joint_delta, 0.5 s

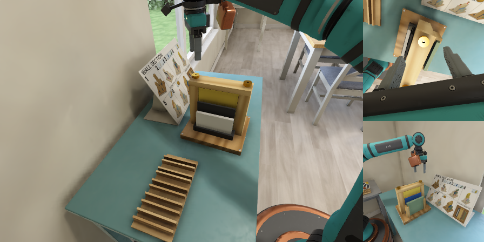R joints 27 5 74 0 100 119, 627 -284 345, 0 0 -100, 56 -83 0, 70. Camera 396 282 581, 36 -65 -67, -90 -42 -7

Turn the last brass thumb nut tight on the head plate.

R501501497500503499500
